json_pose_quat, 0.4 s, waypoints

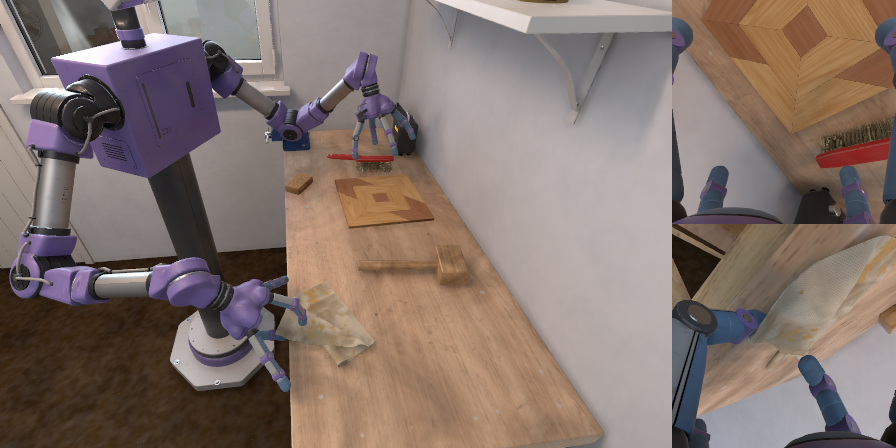R 626 -340 32, 63 34 -70, 62 34 71, 50, tips 0 -35 179, 146 0 158, 0 35 179, -146 0 157. L 646 379 189, 36 -10 -93, -78 -59 -23, 195, tips 0 110 179, 110 0 179, 0 -110 179, -110 0 179. Camera 906 -767 754, -28 73 -63, 93 37 1
{"right": {"position": [0.626, -0.340, 0.032], "rotation": [0.198, 0.471, 0.793, 0.332], "gripper": 0.050, "thumb": [0.000, -0.035, 0.179], "index": [0.146, 0.000, 0.158], "middle": [0.000, 0.035, 0.179], "ring": [-0.146, 0.000, 0.157]}, "left": {"position": [0.646, 0.379, 0.189], "rotation": [0.039, -0.871, 0.454, -0.184], "gripper": 0.195, "thumb": [0.000, 0.110, 0.179], "index": [0.110, 0.000, 0.179], "middle": [0.000, -0.110, 0.179], "ring": [-0.110, 0.000, 0.179]}}

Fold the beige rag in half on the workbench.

{"right": {"position": [0.623, -0.341, 0.028], "gripper": 0.039, "thumb": [0.000, -0.029, 0.179], "middle": [0.000, 0.030, 0.179]}}
